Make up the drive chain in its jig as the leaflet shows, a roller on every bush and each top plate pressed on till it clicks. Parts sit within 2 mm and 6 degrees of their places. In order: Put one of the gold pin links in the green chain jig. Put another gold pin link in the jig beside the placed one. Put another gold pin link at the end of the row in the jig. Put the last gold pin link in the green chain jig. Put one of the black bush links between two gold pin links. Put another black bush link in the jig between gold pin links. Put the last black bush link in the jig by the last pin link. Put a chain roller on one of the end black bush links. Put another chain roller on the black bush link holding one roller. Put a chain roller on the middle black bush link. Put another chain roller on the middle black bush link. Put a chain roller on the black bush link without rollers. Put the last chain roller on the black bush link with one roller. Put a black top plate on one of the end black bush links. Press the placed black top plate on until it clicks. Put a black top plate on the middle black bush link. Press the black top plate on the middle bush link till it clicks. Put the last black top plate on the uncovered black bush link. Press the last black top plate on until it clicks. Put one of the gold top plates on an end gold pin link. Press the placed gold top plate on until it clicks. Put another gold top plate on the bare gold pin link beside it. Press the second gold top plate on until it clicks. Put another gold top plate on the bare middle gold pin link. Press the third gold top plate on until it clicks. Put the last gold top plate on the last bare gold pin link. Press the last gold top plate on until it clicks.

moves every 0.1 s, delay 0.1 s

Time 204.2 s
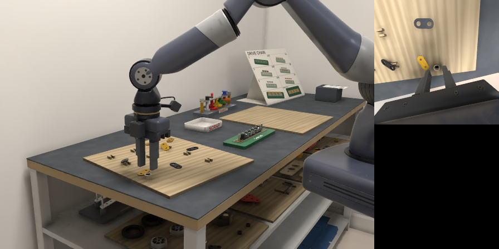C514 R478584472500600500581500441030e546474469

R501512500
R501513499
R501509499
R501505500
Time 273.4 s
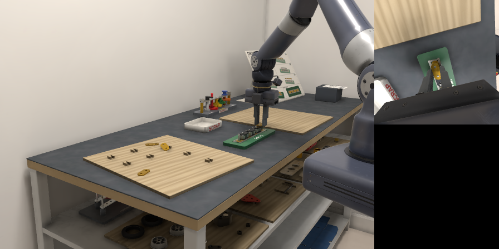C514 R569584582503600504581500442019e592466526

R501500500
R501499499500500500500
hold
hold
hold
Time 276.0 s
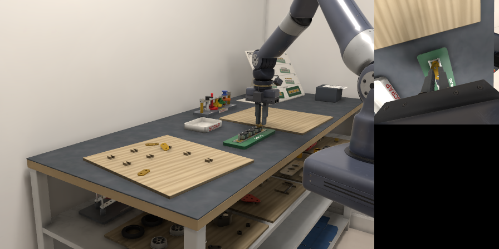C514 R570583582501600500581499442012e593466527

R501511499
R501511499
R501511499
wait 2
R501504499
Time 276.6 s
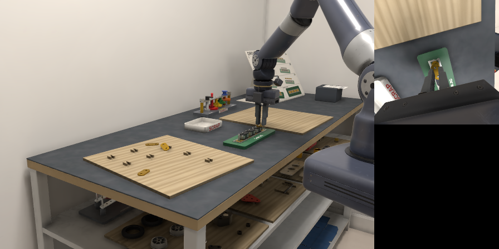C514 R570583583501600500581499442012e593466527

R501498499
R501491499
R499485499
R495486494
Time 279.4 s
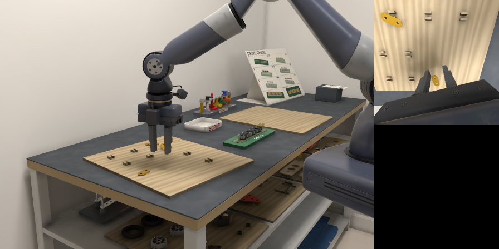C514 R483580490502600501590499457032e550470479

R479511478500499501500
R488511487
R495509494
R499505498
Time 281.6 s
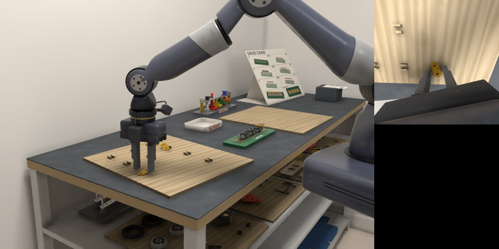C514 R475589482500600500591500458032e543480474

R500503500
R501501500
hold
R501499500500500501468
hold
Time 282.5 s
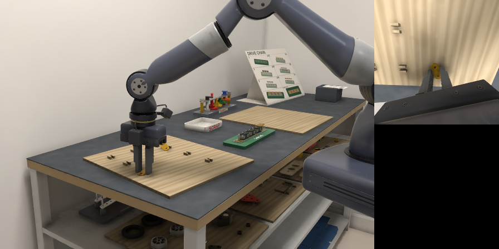C514 R474590482499600500591500458019e542481475

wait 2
R501493500
R502484500
R506474504
R511469510
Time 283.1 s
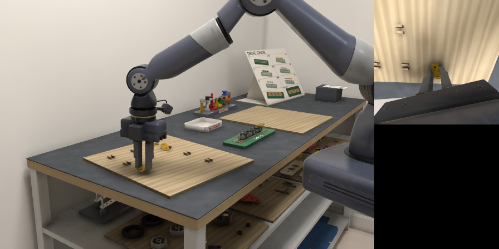C514 R475586482499600500591501458019e543479475

R522473520500501499500
R532483530500502499500
R538491536500502500500
R539497536500502500500
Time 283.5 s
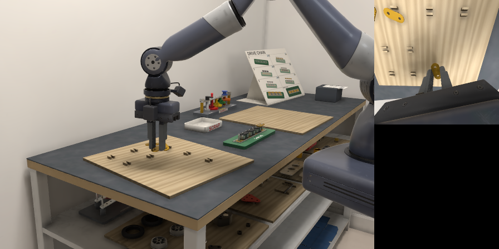C514 R485576492500600500590500456019e551469478

R539499536500503500500
R539499537500503500500
R539499537500503500500
R539499537501502499500
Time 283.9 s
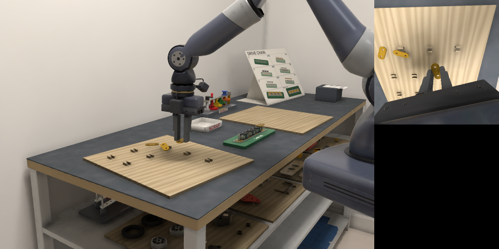C514 R503576511499600499588500452019e562461489

R539500537501502499500
R540499537500503500500
R540499537500503500500
R539499537500503500500
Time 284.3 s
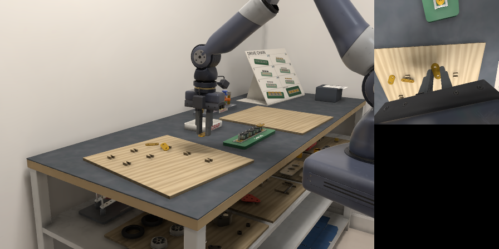C514 R517576526499600499586500449019e568459495

R539500537
R539499537501502499500
R540499537501503499500
R540499537500503500500
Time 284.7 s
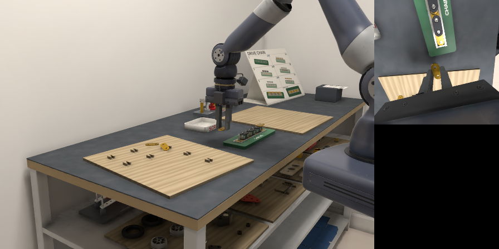C514 R535576545500600499584500446019e578457505

R539500537500503500500
R539500536501503500500
R539500536
R537502534500502499500
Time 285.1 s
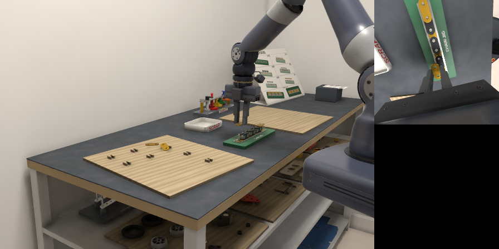C514 R550576559499600499582500443019e584458511

R531506529
R525508522
R515509513
R506509505
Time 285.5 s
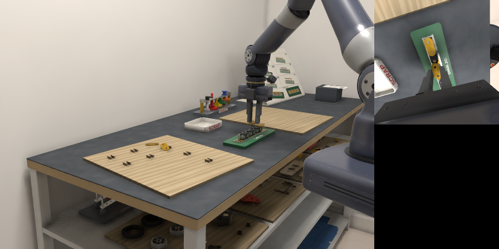C514 R561579571500600499581499441019e590461519

R501505501
R500501499
hold
hold
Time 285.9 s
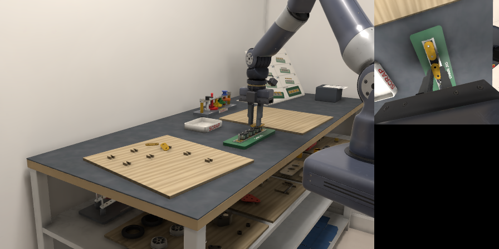C514 R562581572500600499581499442019e590462521

hold
hold
hold
R500500499
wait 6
R501500500
R502502501501500500500
R502503501
R500503498
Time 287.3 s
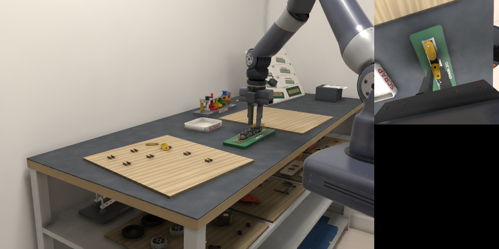C514 R562582572500600499581500442019e590463521

R500502498500499499500
hold
R501502500500500500500
R501501500
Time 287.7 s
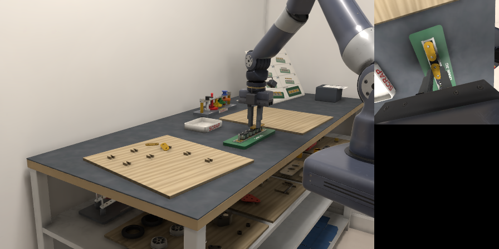C514 R562583572501600500582499442019e589463521

R501501499
hold
hold
R501500500500500500510
R501500500500500500505
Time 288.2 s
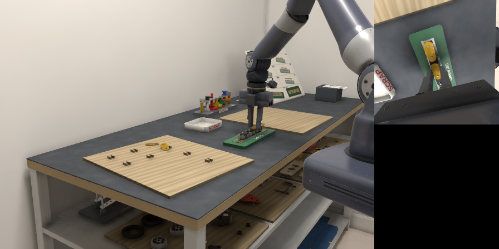C514 R562584572500600500581500442019e589463522

hold
hold
R500498499
R500494499
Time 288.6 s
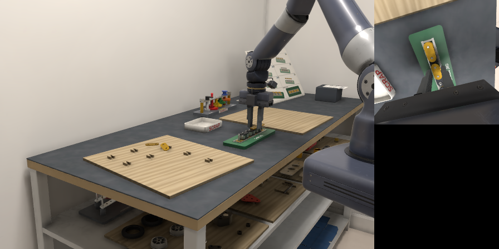C514 R562584572500600500581499442024e589463522

R500493499
R501494499
R501497499500501500500
hold
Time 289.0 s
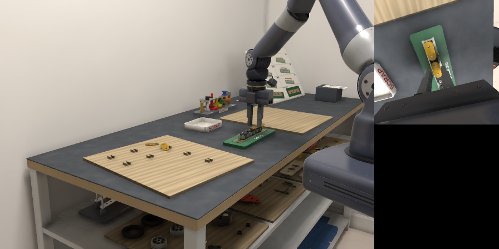C514 R562582572500600500581499442024e590462521

hold
R500499500500500500488
hold
hold
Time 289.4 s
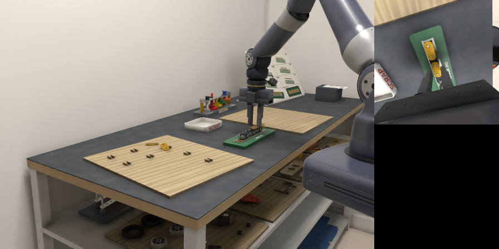C514 R562581572501600500581499441018e590462521

hold
R501500499
R501502499
R501505500
R501507500
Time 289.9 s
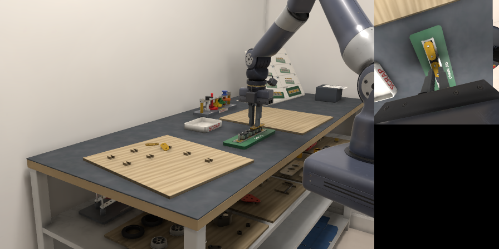C514 R562582572501600500581499441012e590462521

R501507499
R501508499
R501510499
R501510499
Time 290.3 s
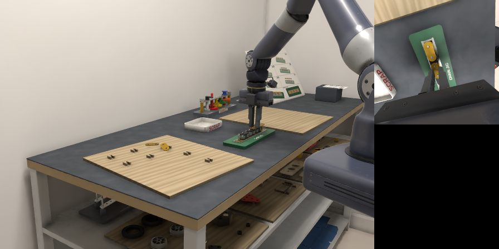C514 R562583572500600500581500441012e589463522

R501510499
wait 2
R501503499
R501497499
R501490499
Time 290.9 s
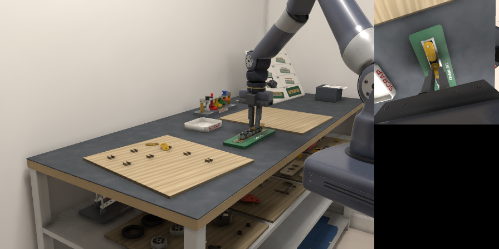C514 R562583572501600500581499441012e589463522

R499485499
R492486497
R483490494500501500500
R469494491500504500500
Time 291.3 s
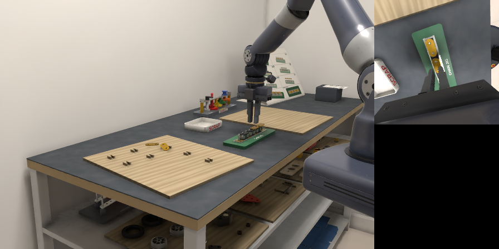C514 R560578571501600500581499441012e590461519

R458498487500507501500
R452500484500510501500
R450499485500512500500
R450499485500513500500
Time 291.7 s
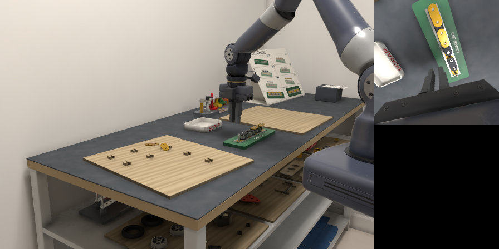C514 R538577564501600500571499430012e579464515

R450499484500513501500
R450500484500513501500
R450500485500513501500
R450499485500513501500
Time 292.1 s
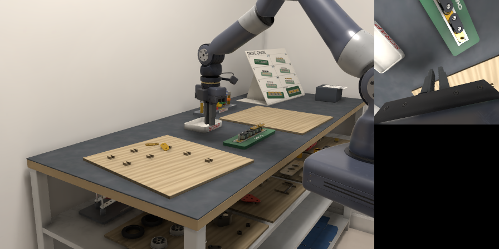C514 R516577557501600500556500417012e567469512

R450499484500513501500
R450499484500513501500
R450499485500513501500
R452501485500513501500
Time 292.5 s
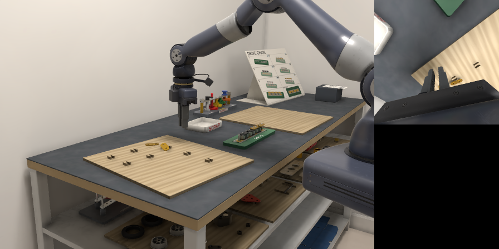C514 R497577550500600500541500409012e559476509

R454503485500512501500
R461506488500508501500
R470510491500504501520
R483511494500502501500
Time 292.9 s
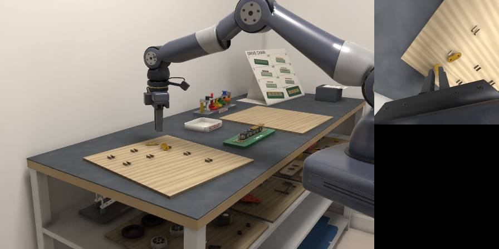C514 R478579544500600500526500404012e548489506

R493509497
R499504500
R501501500500500500500
hold
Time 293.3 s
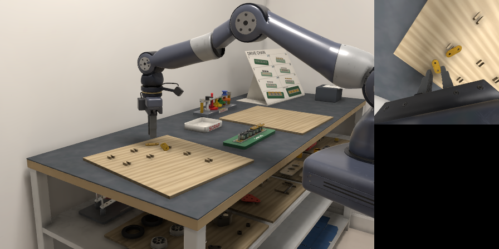C514 R474583543500600500525500403027e545494506

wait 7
R502499500
hold
hold
hold
hold
hold
hold
R501504500
R500510500500499500500
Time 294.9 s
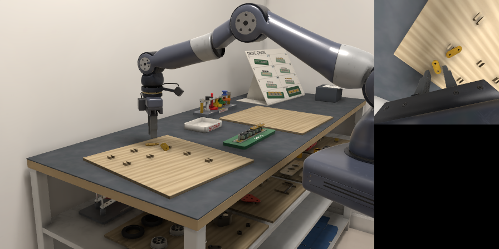C514 R475583543500600500525500403032e545495506

R500513500
R500513499500499501500
R501510499500499501500
R501506500
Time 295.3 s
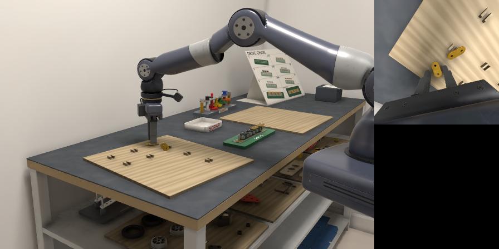C514 R474588543500600500526500404032e544498506

R501502500
hold
R501499500500500500468
hold
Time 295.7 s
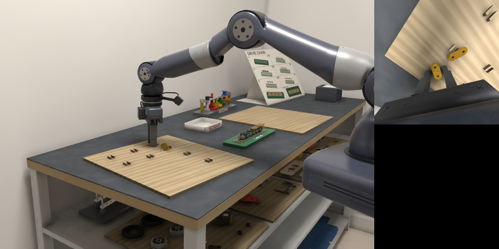C514 R474590543500600500527500404031e543499507

hold
hold
hold
hold
R501492499
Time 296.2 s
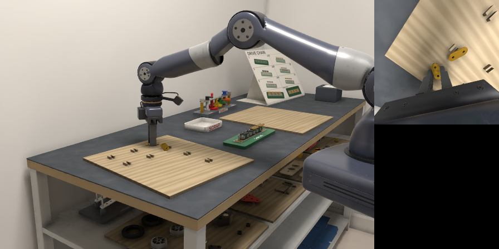C514 R474590543500600500527500404019e543499507

R502484499
R508473501500499500500
R517469503500497500500
R532473506500493500500
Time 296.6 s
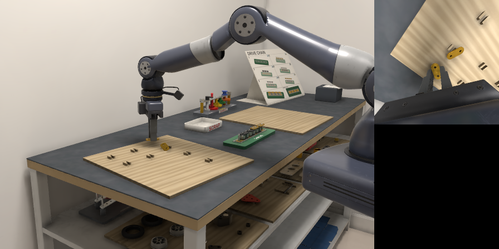C514 R475584543500600500527500404019e545494506

R546483509500489500500
R553491511500487500500
R554496511500487499500
R555499510500486499500
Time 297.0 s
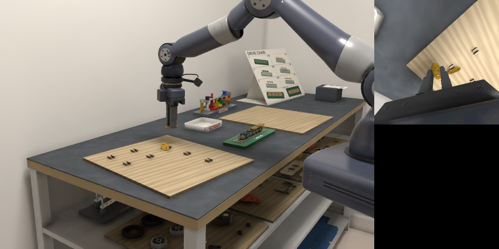C514 R493576547499600500541500409019e556478507

R555499510500486499500
R555499511500486499500
R555499511500486499500
R555499510500486500500
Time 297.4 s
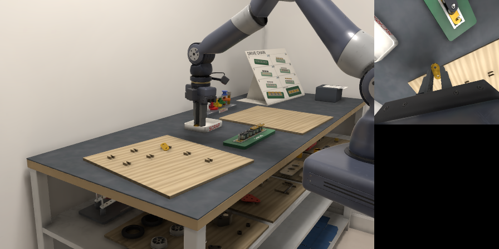C514 R519576553500600500562500422019e571465510

R554499510500486500500
R554500511501487499500
R552502510501488499500
R545505508500491499500
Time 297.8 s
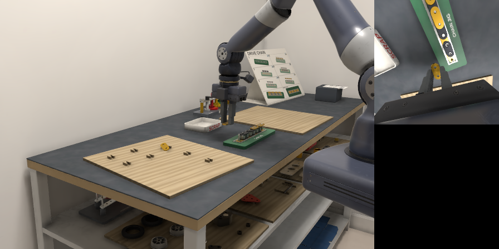C514 R542576559500600500577500436019e583459512

R536508506500495499500
R521509504
R509509502500499500500
R502506500
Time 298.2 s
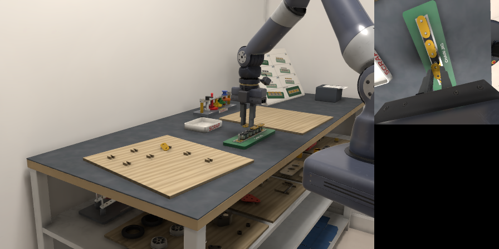C514 R554580562500600500581500441019e586459515

hold
hold
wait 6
R500500499
hold
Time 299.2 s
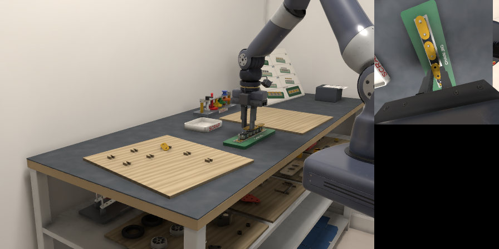C514 R555581562500600500581500442019e586460515

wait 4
R501499500
hold
hold
hold
R501501500
R502503501501499499500
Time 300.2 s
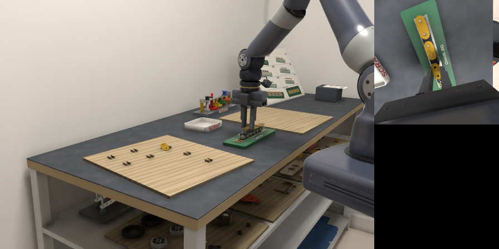C514 R555582562500600500581500442019e586460516

R502504501
R501503499
R500502498
hold
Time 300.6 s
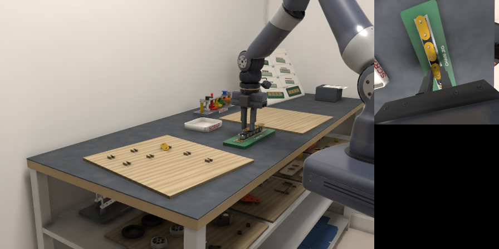C514 R555583562501600501582500442019e585460516

R501503499500499500500
hold
R501504499
hold
R501500500
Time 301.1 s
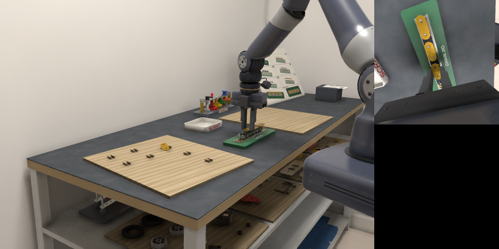C514 R555583562501600501582500443019e585461516

hold
hold
hold
hold
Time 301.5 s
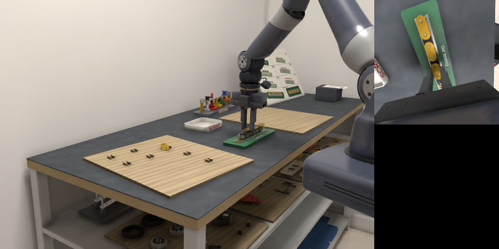C514 R555583562501600501582499443019e585461516

hold
R501500499
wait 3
R501499499500501500500
R501499499499502500500
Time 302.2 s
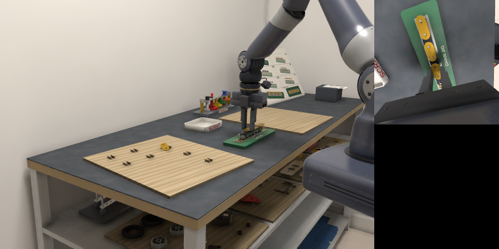C514 R555583562501600501582500443019e585460516

R500500499
R499502498
R500502498
R501502499
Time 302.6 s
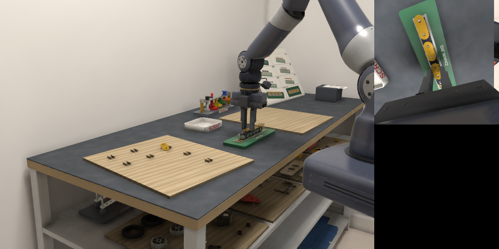C514 R555583562501600500581499441019e585461516

hold
R501501500
hold
hold
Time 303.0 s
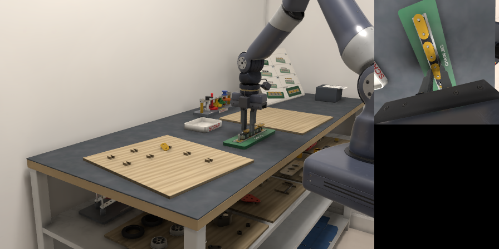C514 R555584562501600500581499441019e585461516

R501501499500500500510
R501500499500500500505
hold
hold
